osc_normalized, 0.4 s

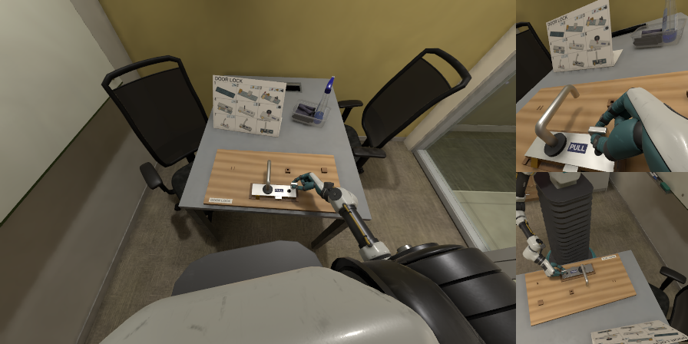R 426 -253 94, 27 78 -57, 95 -31 2, 1, tips 16 36 124, 17 57 126, 6 45 63, -10 43 56, -22 41 51. Base. Head -11 56. Camera 60 -18 789, 55 -10 -83, -18 -98 0

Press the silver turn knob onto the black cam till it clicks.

[-0.015, 0.062, -0.015, -0.012, 0.001, 0.013, 1.00, 0.000, 0.000, 0.000, 0.000, 0.000, 0.000, 0.000, 0.000, 0.000, 0.000, 0.000, 0.000, 0.000, 0.000, 0.000, 0.000, 0.000, 0.000, 0.000, 0.000]
